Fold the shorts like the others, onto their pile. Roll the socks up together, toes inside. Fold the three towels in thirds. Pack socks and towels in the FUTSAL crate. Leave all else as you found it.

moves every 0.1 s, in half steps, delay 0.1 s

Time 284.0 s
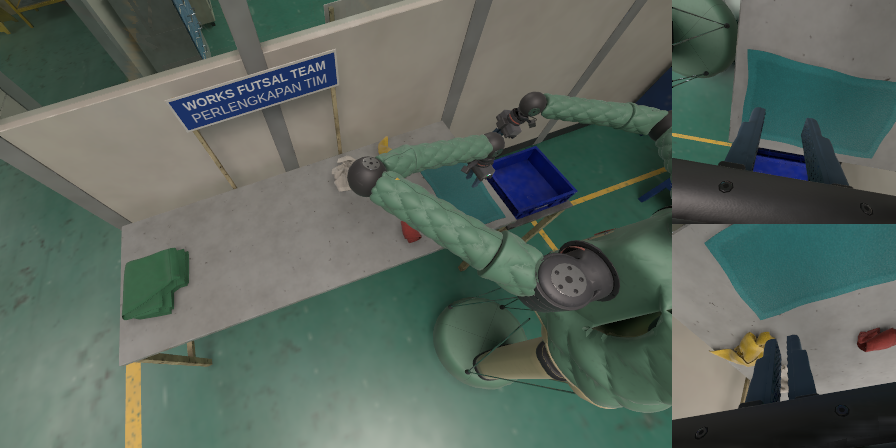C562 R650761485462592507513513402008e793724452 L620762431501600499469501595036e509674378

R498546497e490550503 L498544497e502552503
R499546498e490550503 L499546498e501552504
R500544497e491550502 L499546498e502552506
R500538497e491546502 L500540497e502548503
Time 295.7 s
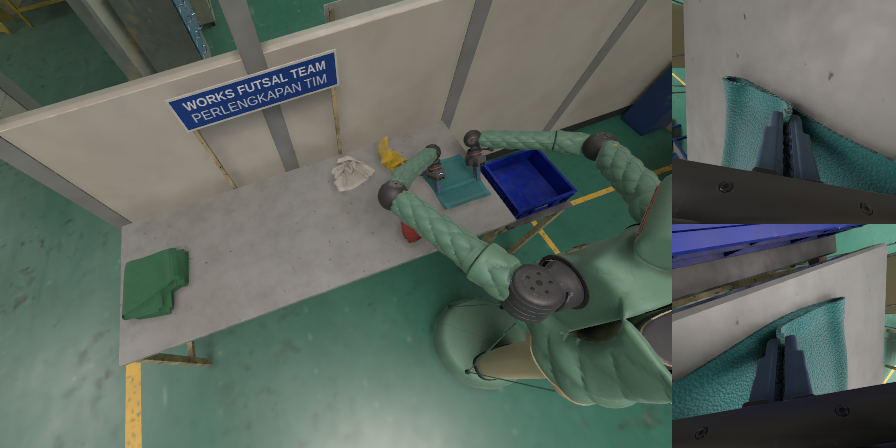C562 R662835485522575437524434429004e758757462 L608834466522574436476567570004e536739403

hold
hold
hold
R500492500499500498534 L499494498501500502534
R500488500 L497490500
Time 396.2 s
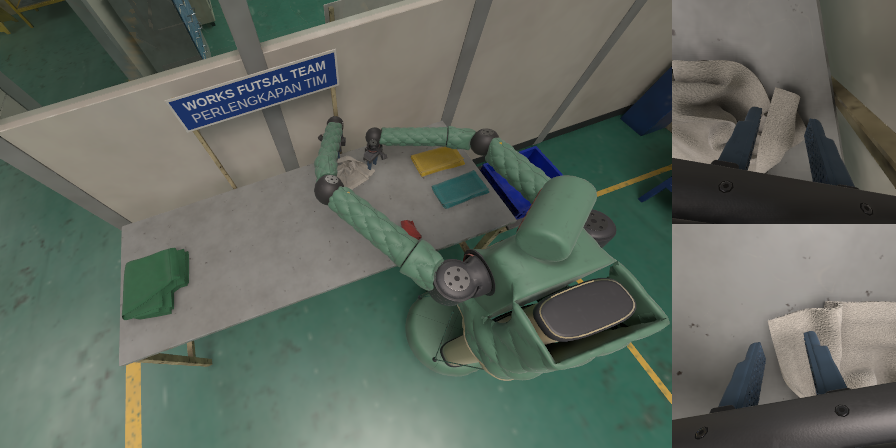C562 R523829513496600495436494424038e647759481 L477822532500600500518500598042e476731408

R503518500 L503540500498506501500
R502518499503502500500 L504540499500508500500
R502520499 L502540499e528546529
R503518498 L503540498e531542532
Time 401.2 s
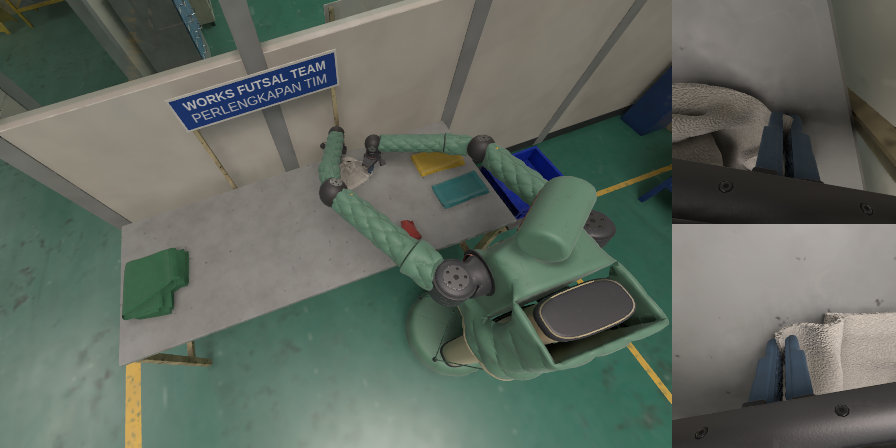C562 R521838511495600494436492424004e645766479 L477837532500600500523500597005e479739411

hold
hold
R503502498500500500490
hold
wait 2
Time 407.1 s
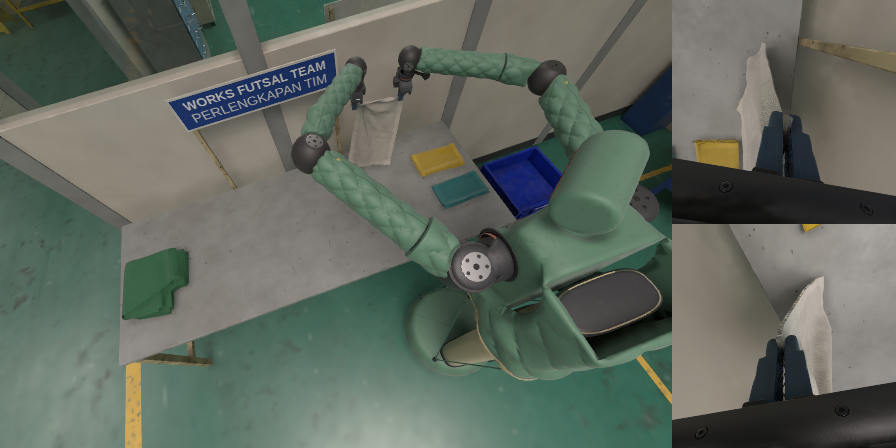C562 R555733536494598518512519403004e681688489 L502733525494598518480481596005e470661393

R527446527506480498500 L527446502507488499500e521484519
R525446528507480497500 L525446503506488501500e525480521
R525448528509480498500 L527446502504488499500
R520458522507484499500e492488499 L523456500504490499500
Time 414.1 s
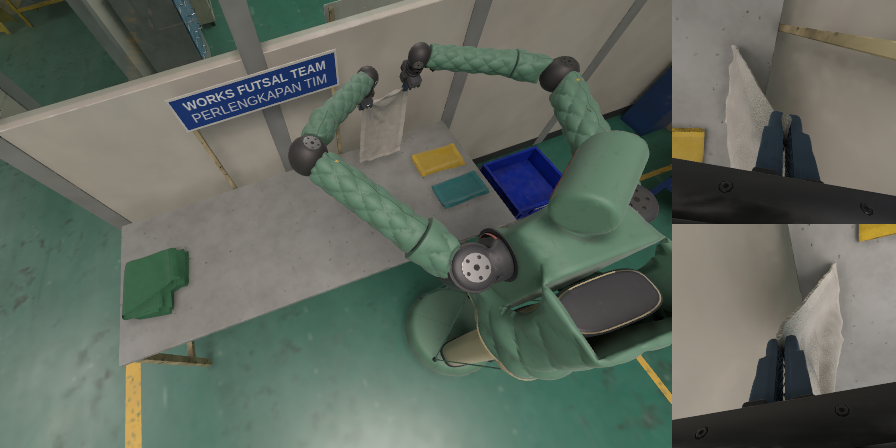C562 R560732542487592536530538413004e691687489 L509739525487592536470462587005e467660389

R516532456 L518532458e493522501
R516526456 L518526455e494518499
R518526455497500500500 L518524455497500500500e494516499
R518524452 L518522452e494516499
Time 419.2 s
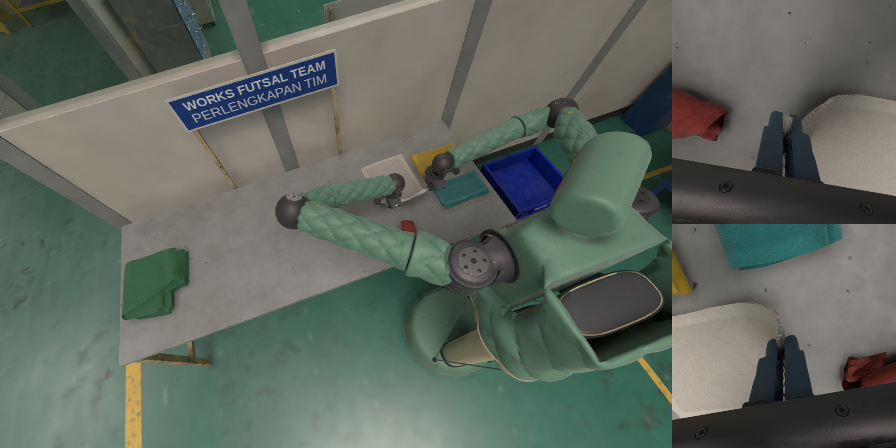C562 R590807456496599510532511406004e711728485 L538813439497599510468489594005e450699368

R499504511488500497500 L499506511488500497500
R496510521481500492500 L496512521481500495500
R497514528477500490500 L496516527475500492500
R495514529474500493500 L494516528473500491500
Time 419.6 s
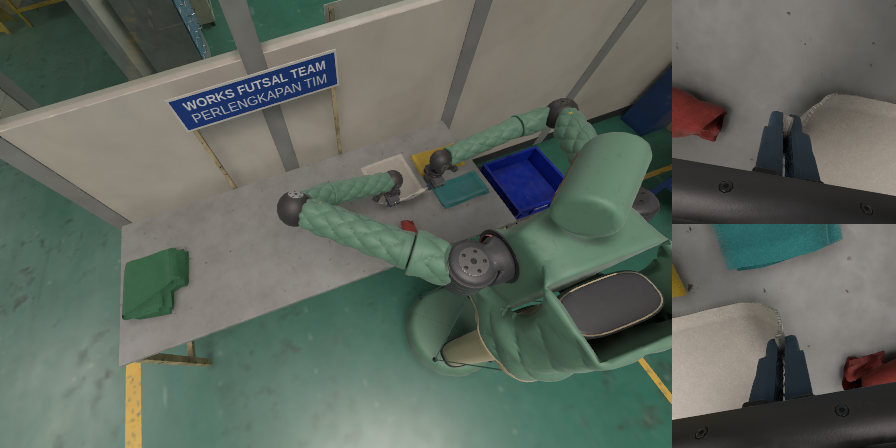C562 R589808459501600500532500405004e709729485 L538815442500600500468500595005e452699374

R495516529474500493500 L494514528473500491500
R495518529473500491500 L496514527475500492500
R494520531474500490500 L496514524475500492500e527518550
R493522533475500492500e466520499 L494514525475500492500e531522552
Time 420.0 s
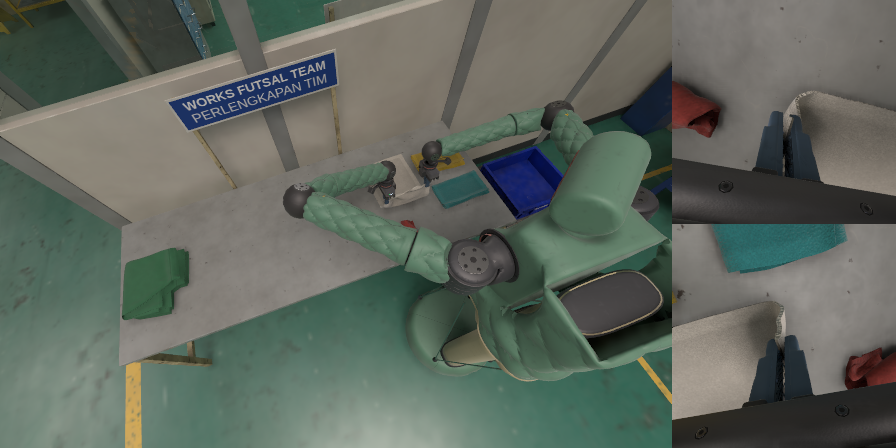C562 R587813466507598480532479408004e706733484 L536819448506598481468520593005e456702382

R493526536474500490500 L494516531473500491500e534528555
R490524539475500492500 L492518532473500491500
R492536535475500492500e451534493 L494526528475500492500
R490528539477500493500 L494520531478500492500
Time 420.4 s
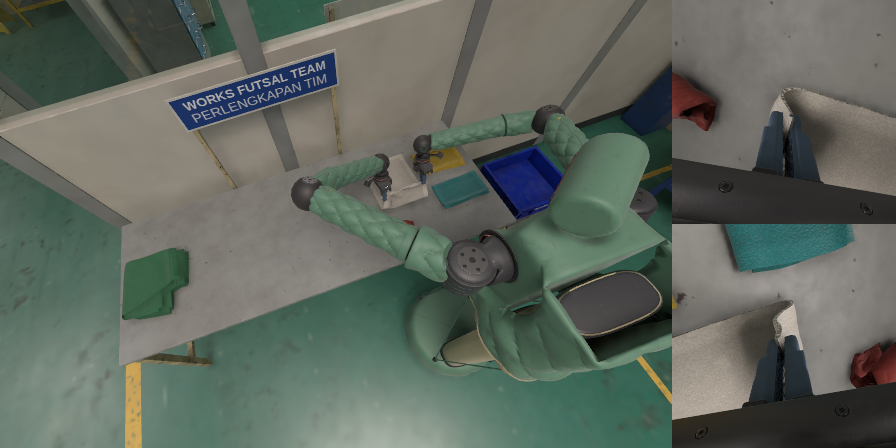C562 R585819474513592462530460413004e700737484 L534824455513592462470540587004e462707391

R492530537477500493500 L494522531477500493500
R493534536478500492500 L494524528478500495500
R492530537481500492500 L494520531481500495500
R490532536482500494500 L494520531482500494500
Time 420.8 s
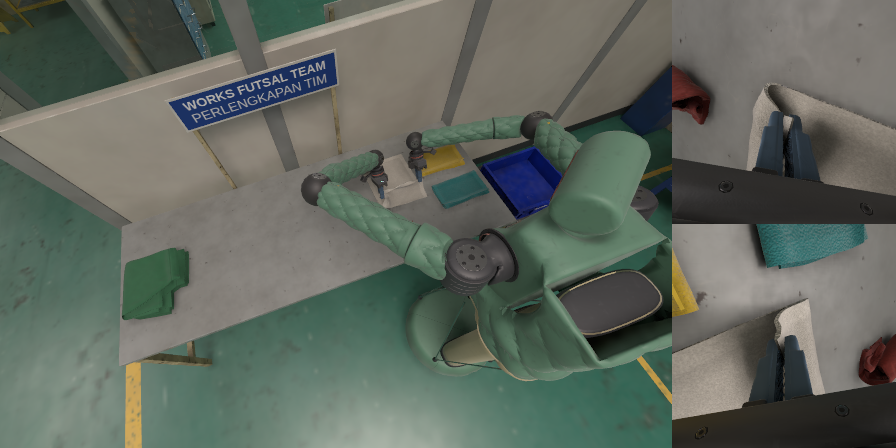C562 R583826483518583447527444421004e689743482 L532829462517583447473555579004e469714399

R492534535482500494500 L494520528482500494500
R494526531485500494500 L495514522483500495500
R496518521489500496500 L497510515489500496500
R499508508
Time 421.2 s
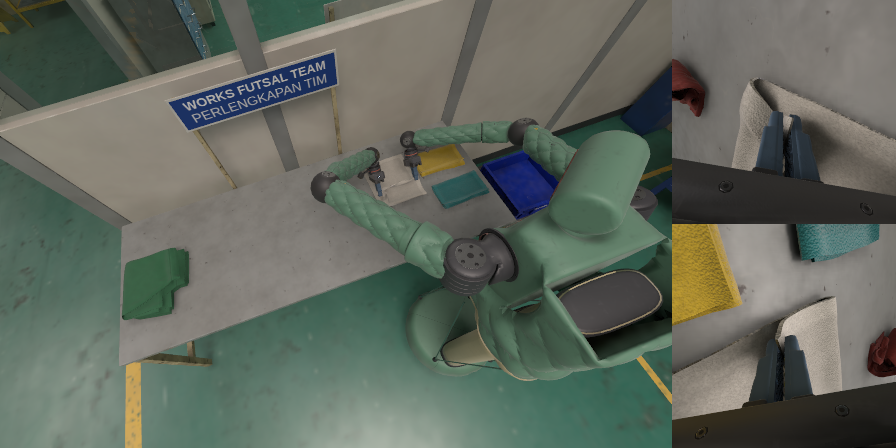C562 R581833490521575438524434429004e680748480 L531833468521575438476566571004e476721405

L501500502497500500500
L502496499
hold
R503498500
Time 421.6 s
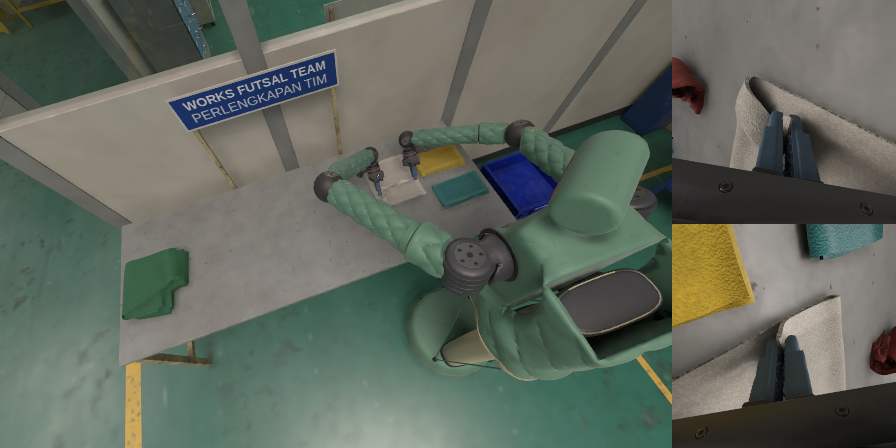C562 R580834491521575437524433429004e680749480 L531834468522574436476567570004e476721406

hold
L502498499
R503498500 L499498498
hold
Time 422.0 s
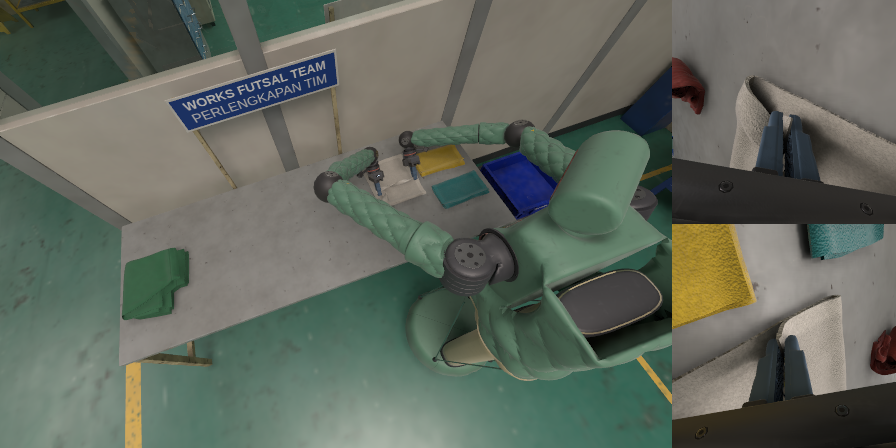C562 R580834491521575437524433429004e679749480 L530834468522574436476567570004e476722406

hold
hold
hold
R502490499497500500534 L503490500500500500534
R500484500e472496500 L504484502
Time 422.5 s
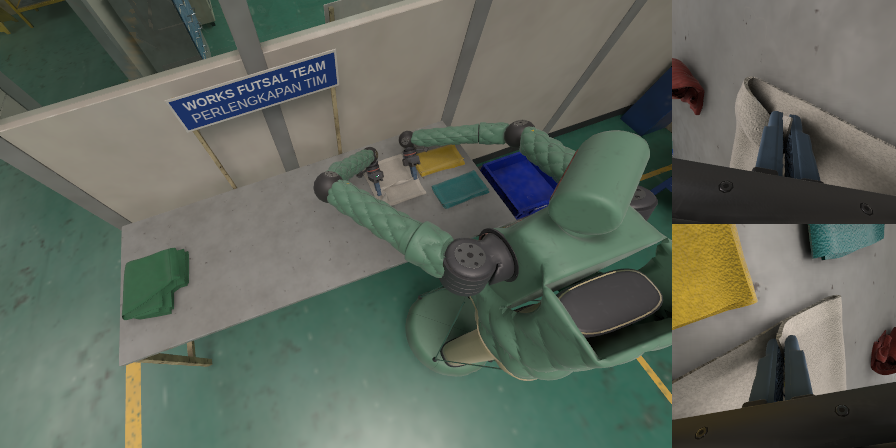C562 R580834491521574437524433430004e679749480 L530834468522574437476567570004e476721405

R499482506 L501480507
R499482511 L496482511501500502500
R495482517507500502500 L494482518508500504500e514496517
R493480523517500505500 L492480525515500506500e507488509
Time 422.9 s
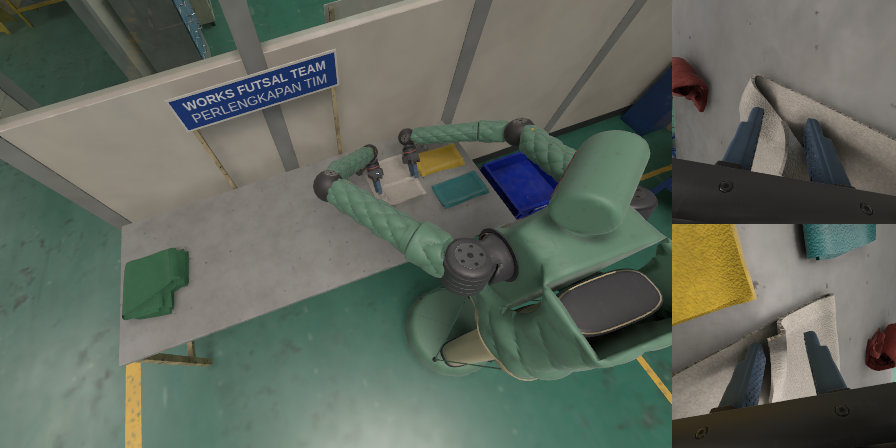C562 R579830494521575437524434429038e678746481 L529830471521576438475565572038e476719406

R491476533525500508500 L486476534523500507500e501482504
R490474536527500509500 L486476540527500509500e501482504
R493484523518498506500 L491482527518500506500
hold
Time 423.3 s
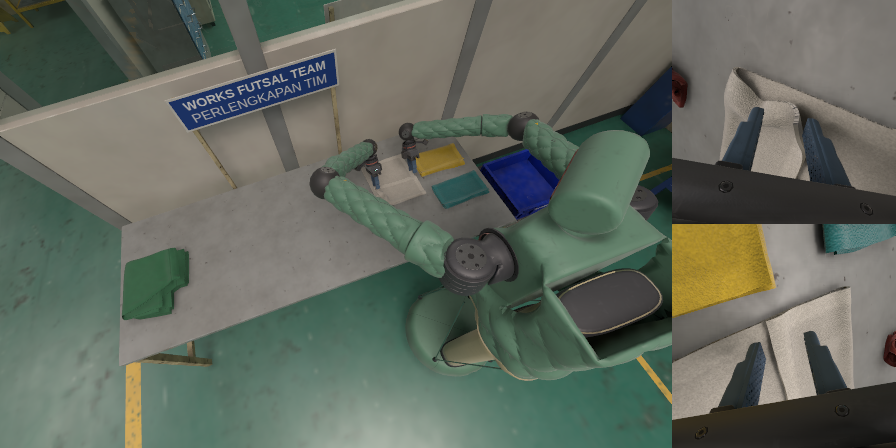C562 R577826500517585451528448419038e681740483 L526826478517585451473552581038e474713405

R502500499501500502500
hold
hold
hold
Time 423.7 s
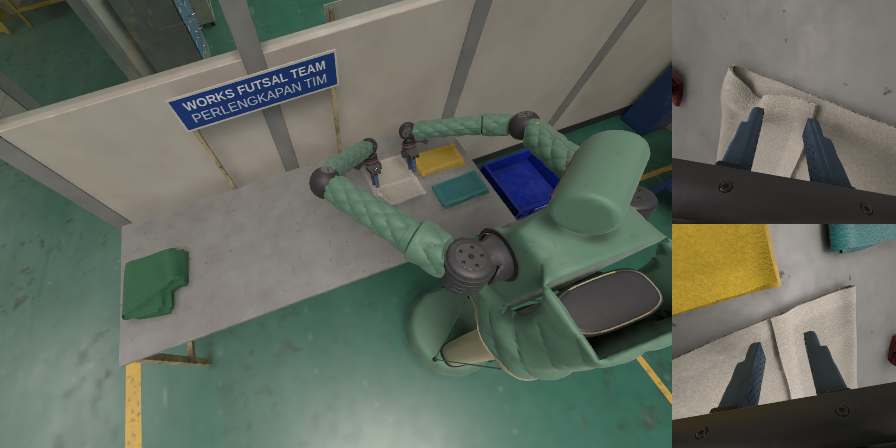C562 R577827501517585451528448419038e681740483 L526826479517585451473552581038e474713405

L502496499501500502500
R503496498
R505496496
hold
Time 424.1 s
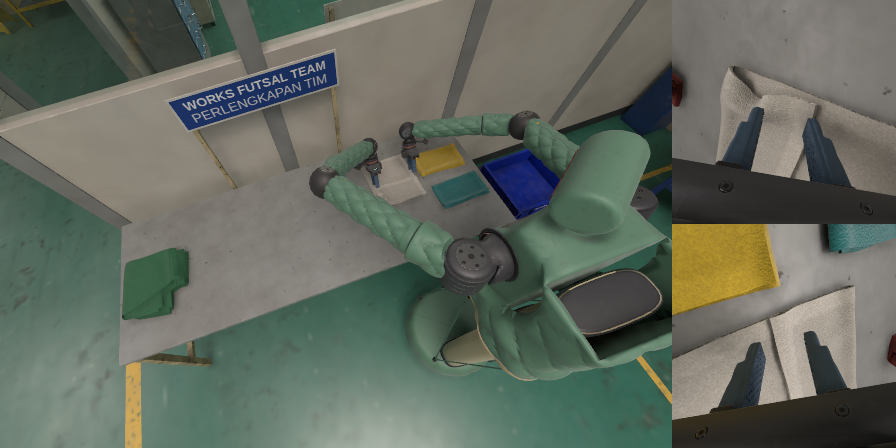C562 R577826500517586451528448419038e681740483 L526826479516586451472551581038e474713405

hold
R502496499
hold
R501494504503500500500 L507496497503500500462
R497490515507500502500 L515494496507500502500
R492486529514500504500 L523494494514500504500
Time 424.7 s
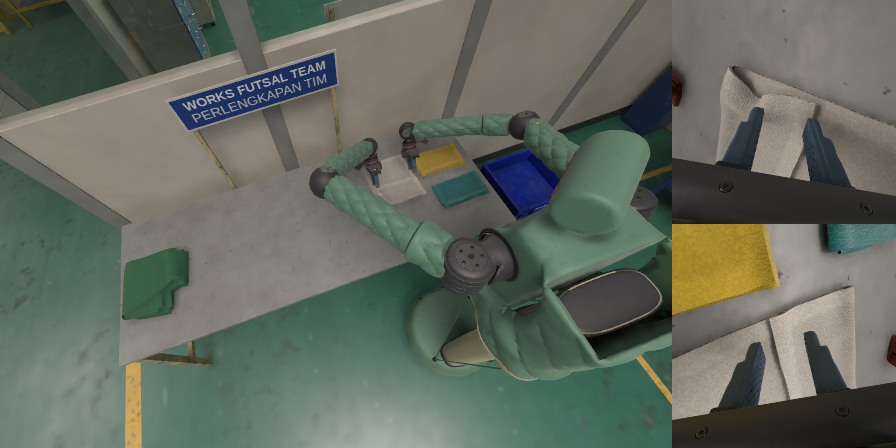C562 R577826501517586452528449419038e681739483 L527826478516586452472550582038e473712404

R487486541521500507500 L531494493519500508500
R486488550525500508500 L535496493522500508500
R484490554525500508500 L535496493525500508500e501488504
R484496557523500510500e473490501 L531498491525500508500
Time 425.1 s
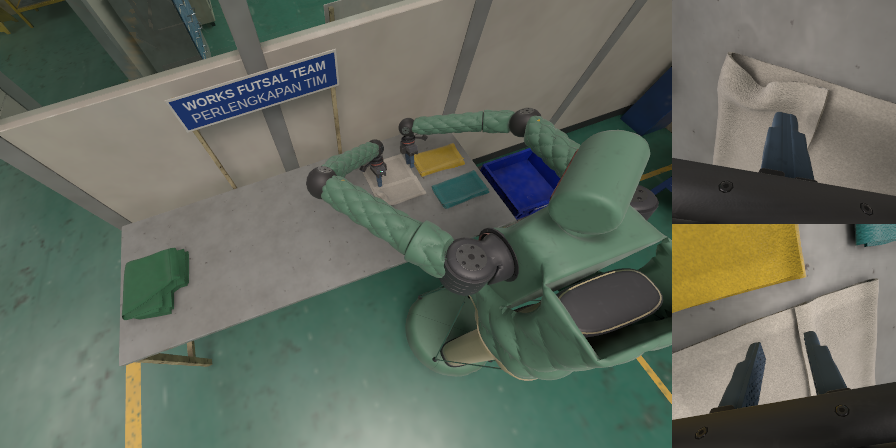C562 R574824511512593465530463412038e681736484 L533826477512593465470537588000e471708402

R482500555523500510500 L528498488523500507500
R482500558522502508500 L524504486523500507500
R481512556521502507500 L522518483525500508500
R481520556519500505500 L520522484523500510500
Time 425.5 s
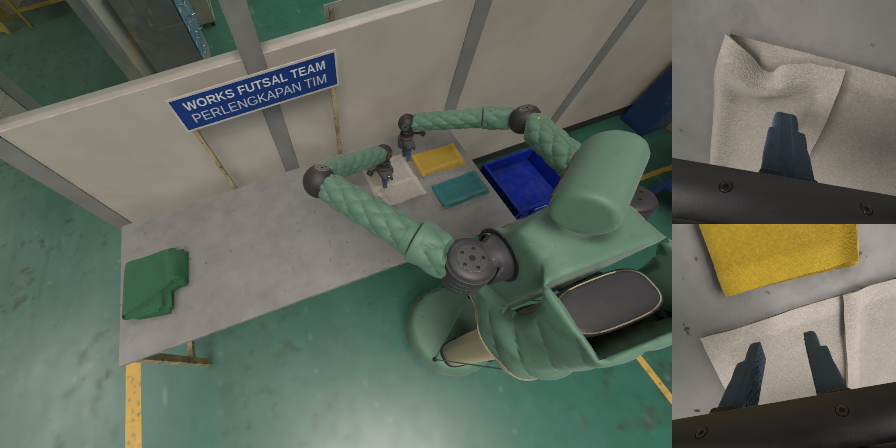C562 R570825523507598480531479407038e677734485 L538828475506598482468519593000e469705399

R484526557518500506500e453514489 L520528484522500508500
R487528548515500506500 L516530485518500506500
R490520536514500504500 L511524488514500504500
R493514521 L508514491510500503500
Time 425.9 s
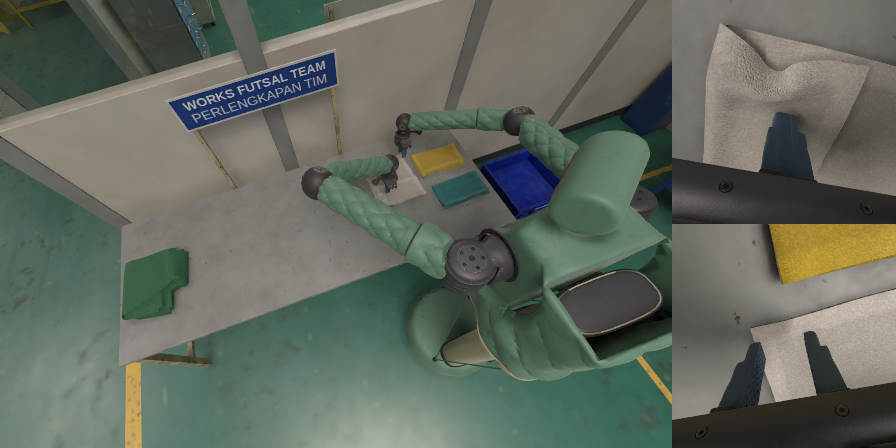C562 R566831534503600492532491406038e672735483 L542834472501600497468503595000e468706399

R499502508504500502500 L505504493
R502498499
hold
hold
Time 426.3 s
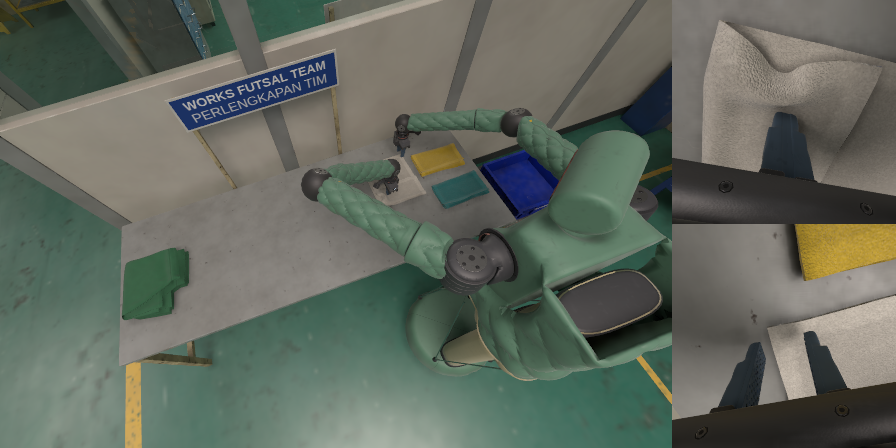C562 R565832536502600495532494405038e672736483 L542835471500600500468500595000e468707398

hold
L498498494
L494500489
L489502483
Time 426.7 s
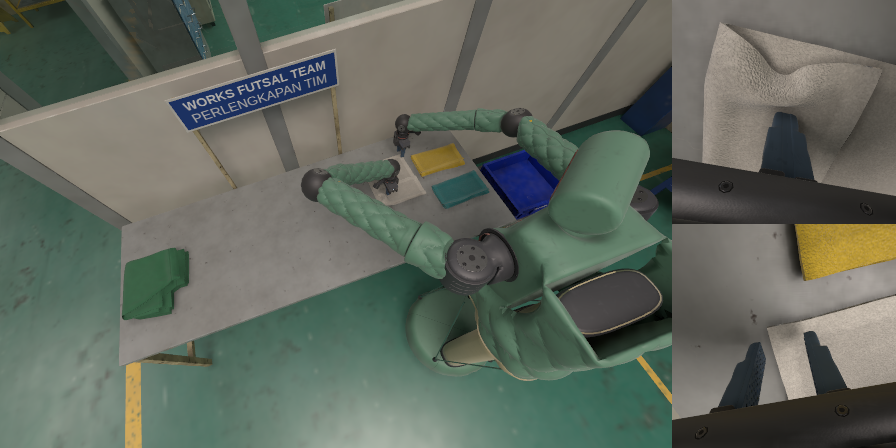C562 R565832536502600495532494405038e672736483 L541836470500600500468500595000e467707397

L485502478
L483500478
L484500477
L485498478
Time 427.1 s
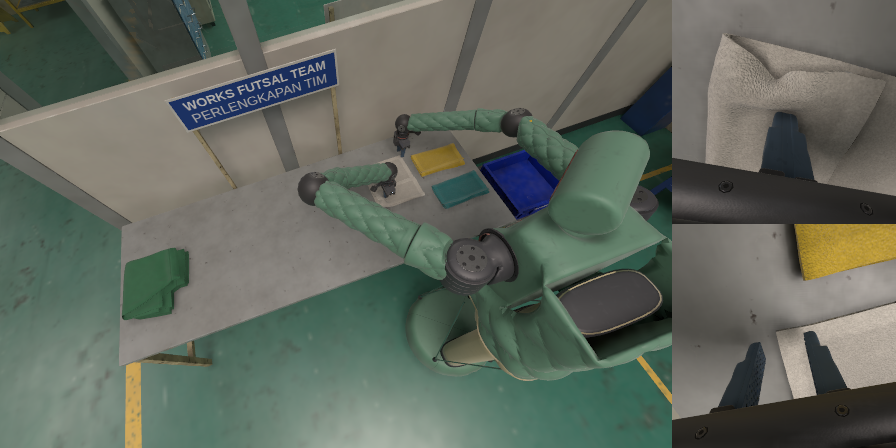C562 R565832536502600495532494405038e672736483 L538836466500600500468500595000e464707393

L484498477e489516483
L483498478e487524477
L484498477e486532473
L483496478e489516480
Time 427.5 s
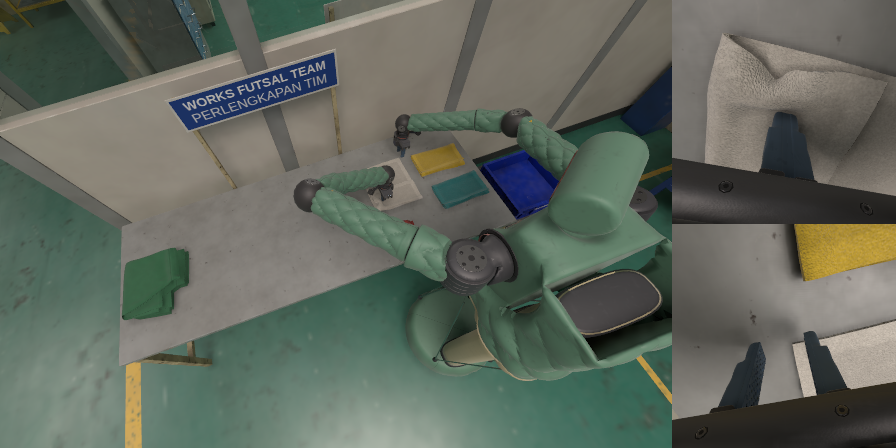C562 R565832536502600495532494405038e672735483 L534836462500600500468500595000e460710387

L484500477e494508489
L484496480e494504489
L484496480e494510487
L481494482e494502489
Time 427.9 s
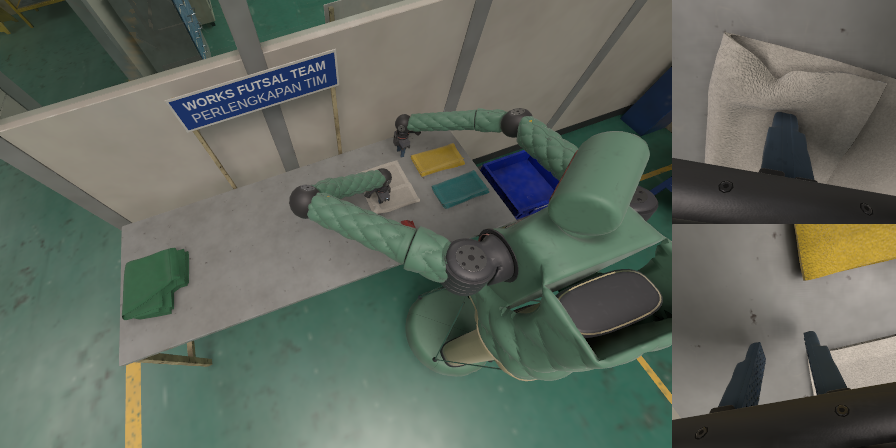C562 R565832536502600495532494405038e672735483 L530836458500600500468500595000e457710382

L480488485e494500489
L484480490
L489474493
L494472499
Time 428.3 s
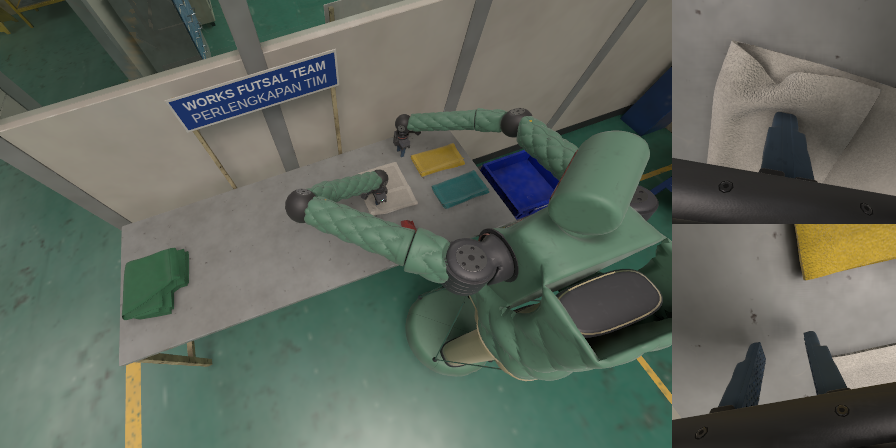C562 R565832536502600495532494405038e672736483 L526833456500600500468500595000e454708377

L499470506
L502472512
L500474513
L500480510
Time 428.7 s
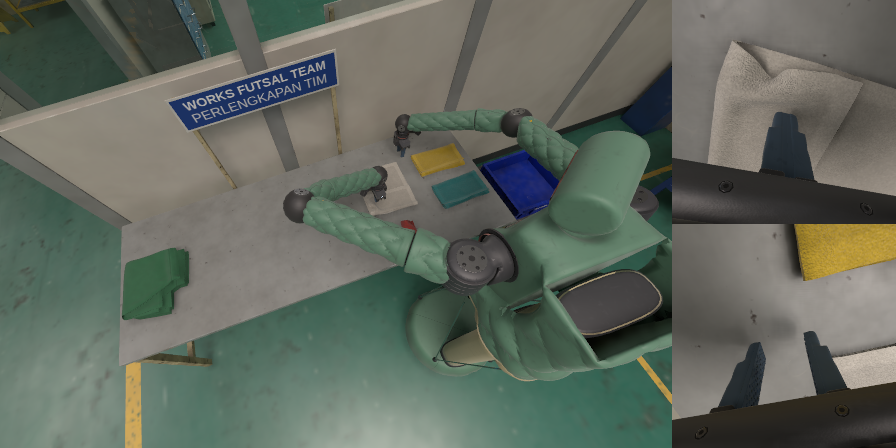C562 R565832536502600495532494405038e672736483 L525828458500600500468500595000e454705377

L501484507
hold
hold
hold
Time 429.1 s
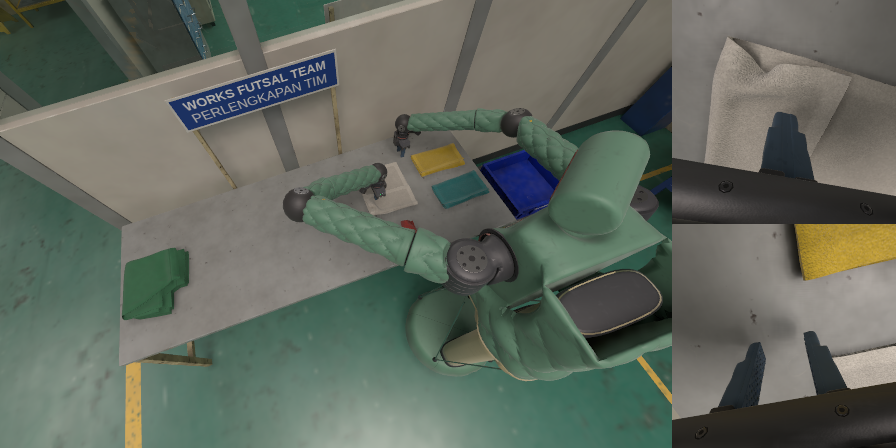C562 R565832536502600495532494405038e672736483 L525826459500600500468500595000e454705377

hold
hold
L504496499
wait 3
R501496494 L496496511498500501538
R498494491 L487496526e514502527
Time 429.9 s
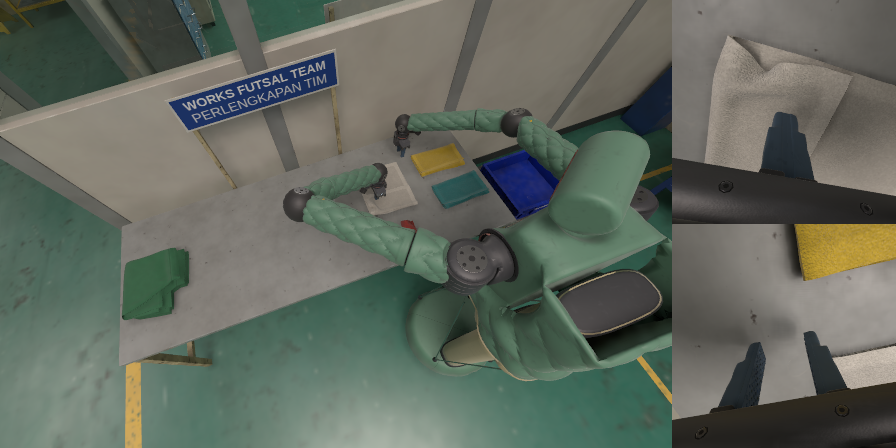C562 R565832536502600495532494405038e672736483 L525826459500600500468500595000e454705378

R496494485 L478496543e517504530
R495494484500502500500 L472496555e519508533
R493494482 L471496559501500502500e522510537
R491496479501502502500 L470496562501502502500e523512538
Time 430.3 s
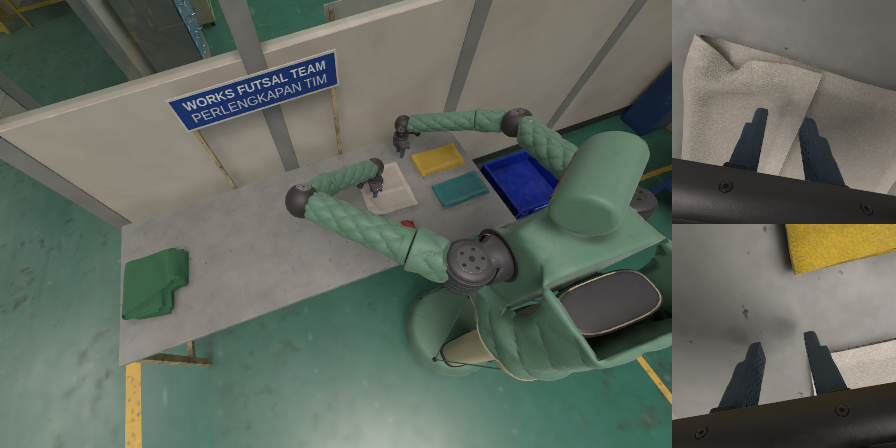C562 R564832534502600495531494405038e672735483 L520826469500600499468501595038e457704383

R491496479501502502500 L472496561e524514540
R491496479 L469496563e524520537
R492496481500502500500 L472498561e527520540
R488494479 L472500561500502500500e532520546
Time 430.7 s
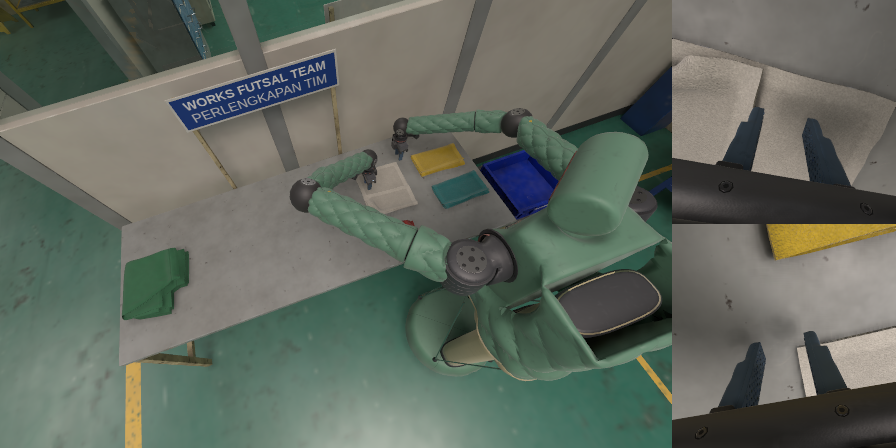C562 R561832529501600495530495405038e671735483 L513826483500600499469501595038e461705388

R490500478 L473508560497502500500
R488496479 L473508562497502500500
R490500478 L475518556497502500500
R488498479 L477518554497502500500
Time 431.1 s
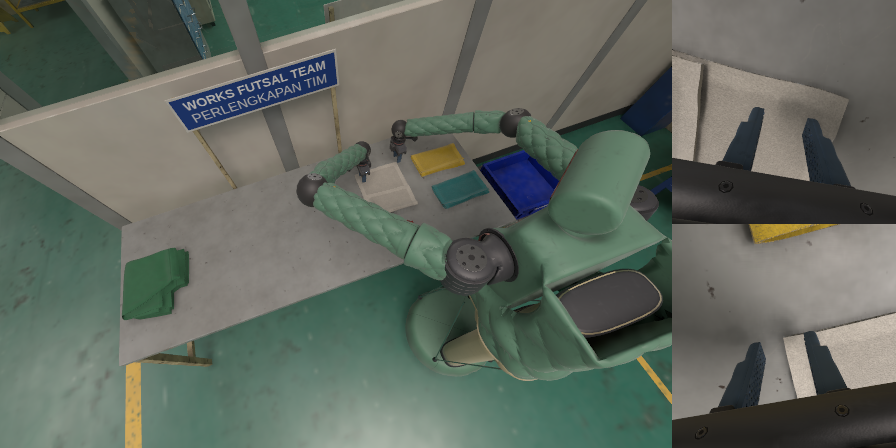C562 R558832525501600495529495405038e670736483 L507828496500600497470503595038e466710396

R491498482 L482516545497500500500e544536552
R494498487 L487510531497500500500
L495504517
hold
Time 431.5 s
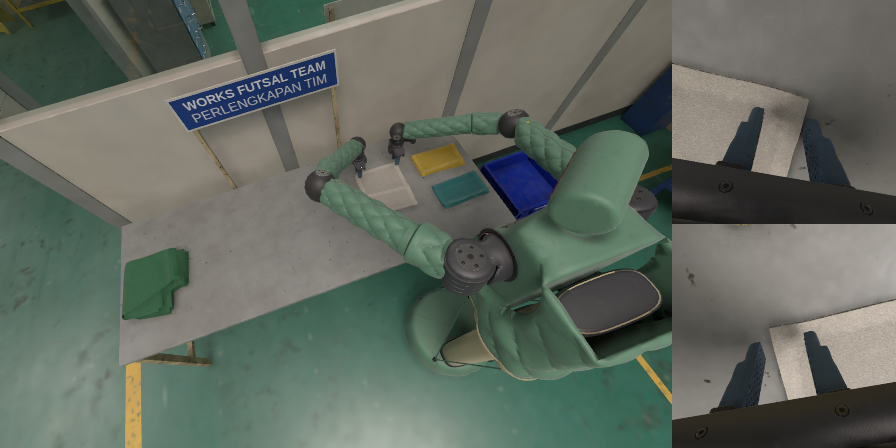C562 R556832522501600495529495405038e669736483 L503832505501600494471506595038e471713401

R503496498
hold
R502500499 L502498499
R500512500 L500510500
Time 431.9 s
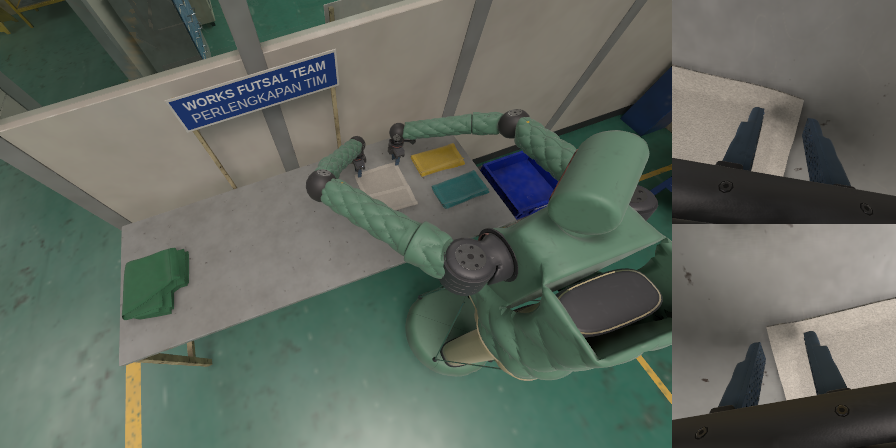C562 R556832522501600495529495405038e669737483 L503832505501600495471505595038e471713401

R500524500499502498500 L500522500
R499530498 L499528498
R497526500 L498522501
R499516498 L502514499500502500500
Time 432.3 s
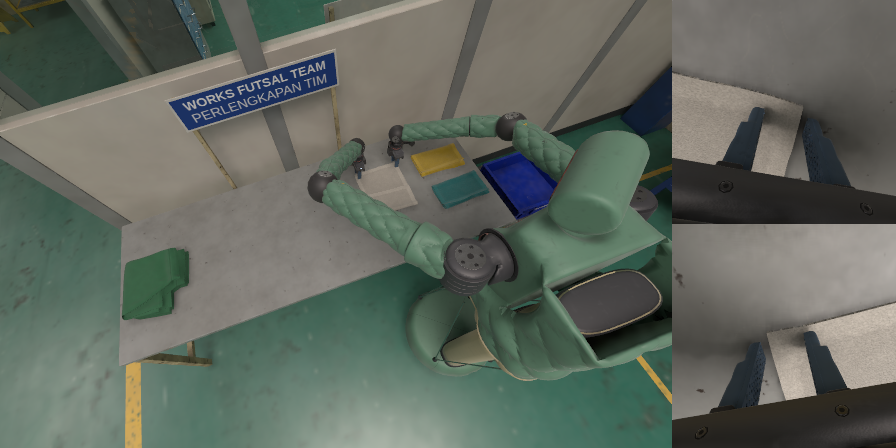C562 R555838522502600494529494404038e666740481 L502838505501600494471506595038e472717402

R503510498 L503506498
R503506498 L502506499500500500500
R503504498 L502504499
hold
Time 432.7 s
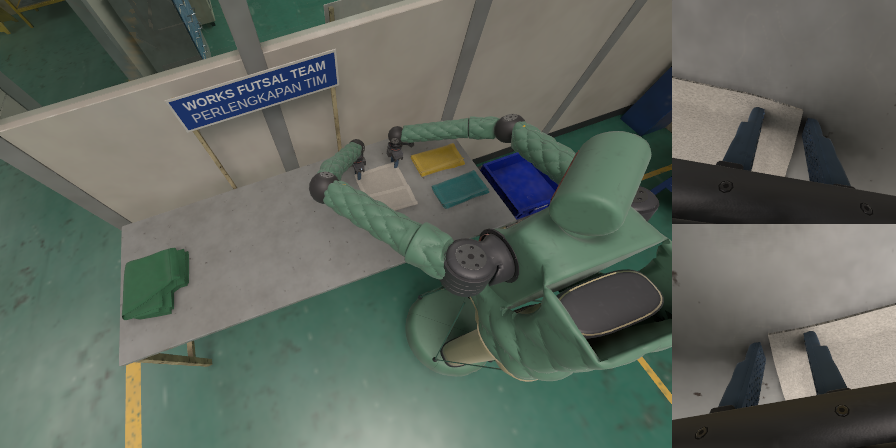C562 R555838522502600494529494404038e666741481 L502838505502600494471506596038e473718403

L502502499
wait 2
R505504493498500501483 L501502494500500500483
R507504487496500501500 L504500486497500500500
R508502484 L505500483
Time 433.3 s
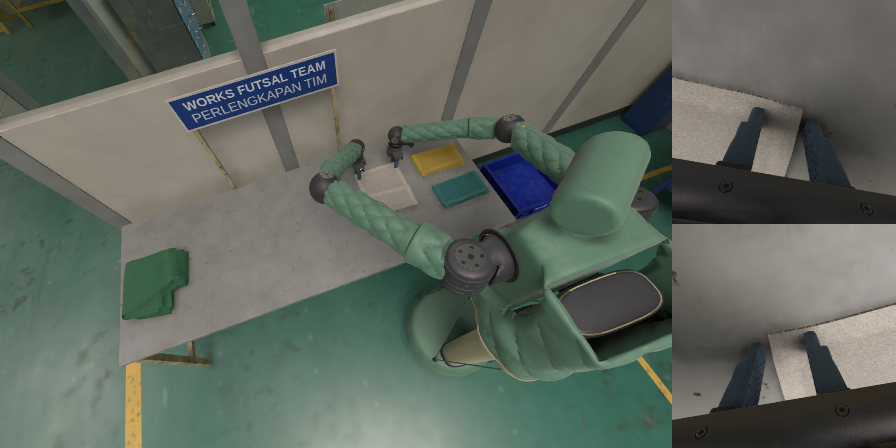C562 R555838522502600493529493404031e666741481 L502838505502600494472507596033e472718402

R505502491499500498500
R503502495 L502498496
hold
L502500496
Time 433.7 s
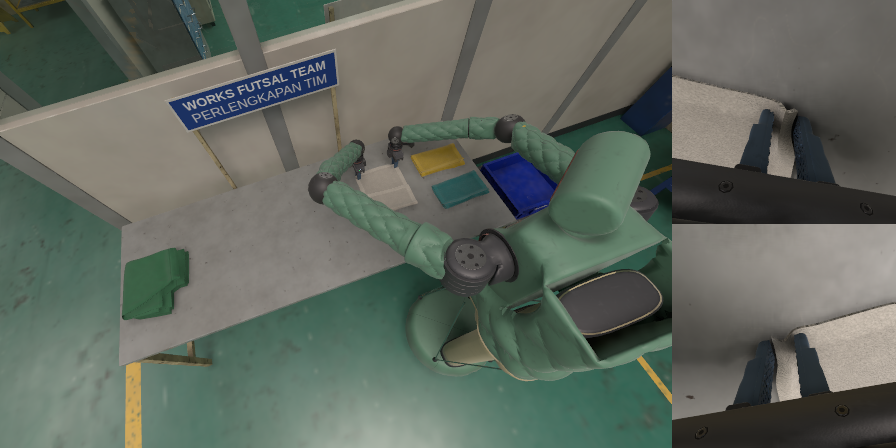C562 R556838521503600492528491405021e667741481 L503838504502600493472508596021e472717402

hold
hold
R505502496500500500490 L503500498500500500490
R505502493501500502490 L505500493500500500490
R507502489501500502490 L505500491500500500490
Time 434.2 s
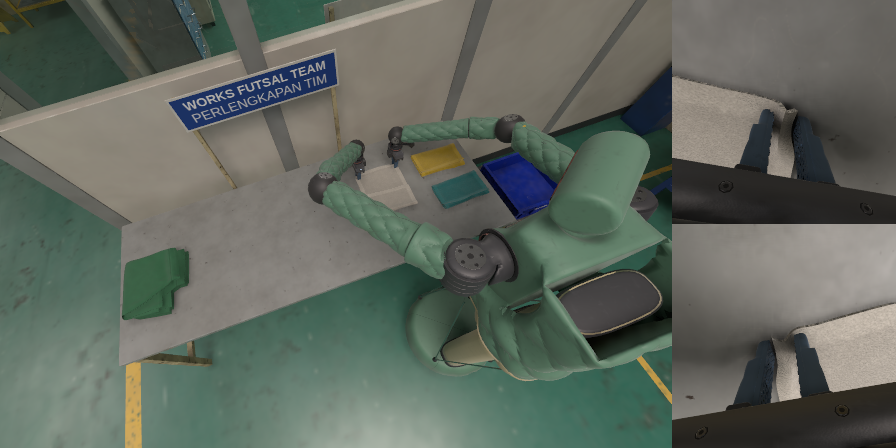C562 R556838520502600492528492404018e667741481 L503838503502600493472508596011e472717401

R505502491500500500491 L504500492501500502494
R503504495500500500494 L503500495501500502495
R502504496500500500494 L502500496500500500495
R503504498
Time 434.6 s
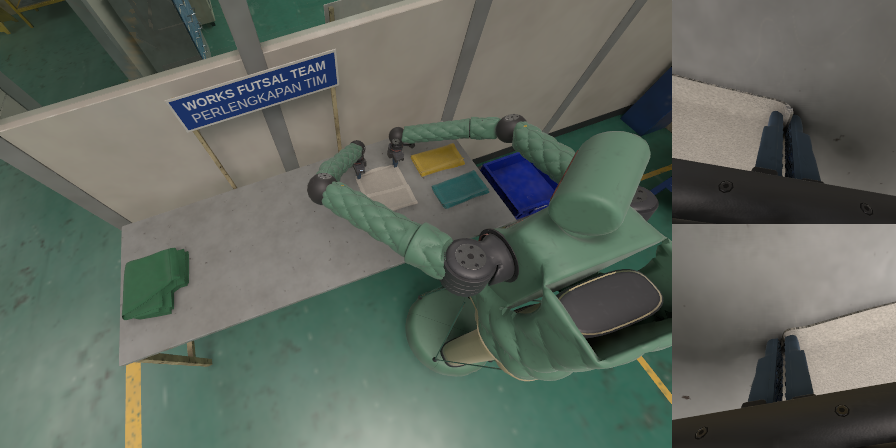C562 R556838519502600492528492404005e668741481 L503838503502600493472507596005e471717401

hold
hold
R503504498502500499490 L502502499500500500490
hold
hold
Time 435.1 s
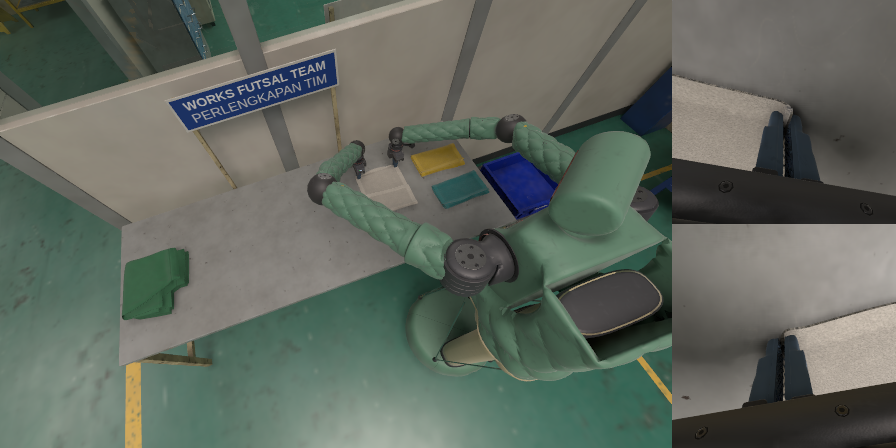C562 R556838519503600492529492404004e667741481 L503838503502600493472508596004e471717401

hold
R505494491505500503500 L504492492505498503500
R508482484509500505500 L506480485509498505500
R511466476515500506500 L508462475515500506500
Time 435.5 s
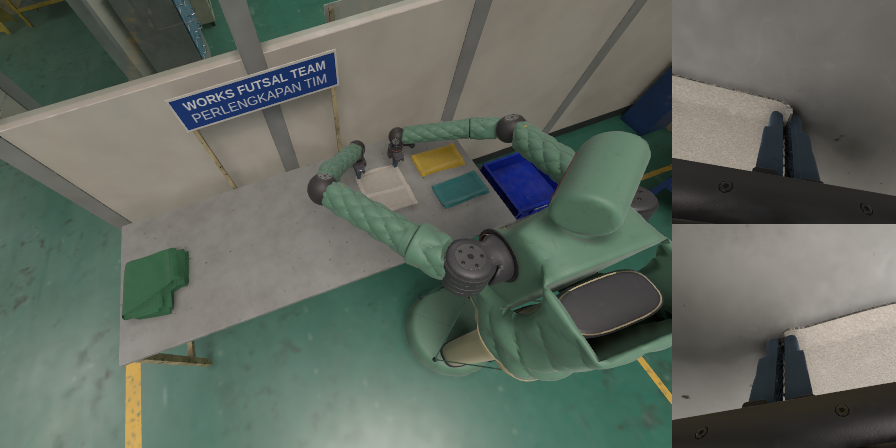C562 R556837519501600495529495404004e671740482 L503837502501600495471505596004e469716399

R512452470521500507500 L511450468519502505500
R511444463521500507500 L513444464521500507500e471468464
R513446462518502506500 L513448462518500506500e478472472
R514452463512502506500 L513450464514500504500e483478478
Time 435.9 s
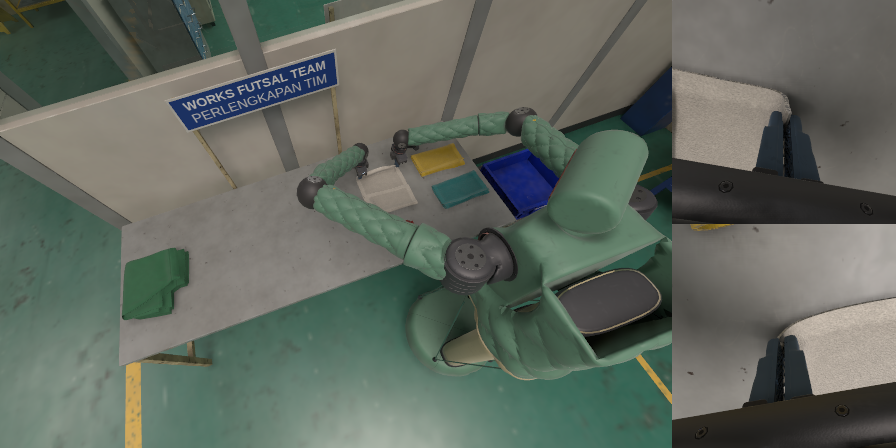C562 R558828512497600508528509405004e680733485 L505828496497600508471491595004e461707389

R514456463511500504500e513478507 L513454464510500503500
R514456463510500503500e514476504 L513454464510500503500
R513454459511500504500e511478504 L514456460511500504500
R517466451511500504500e517494502 L515466452512500506500
